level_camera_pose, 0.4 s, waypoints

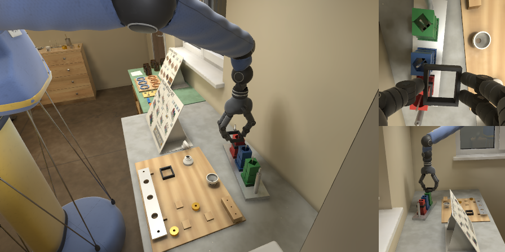R 177 526 739, -1 100 0, -99 -1 -15, 53, tips 0 -38 177, 15 37 178, -15 38 178. Base. Camera 1471, -2 54 84, 100 4 0
R544632435499600500401499485053t500500500i500500500m500500500 B500500500

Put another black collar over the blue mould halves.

R557640433500600499401500488039t500506499i500495499m500495499
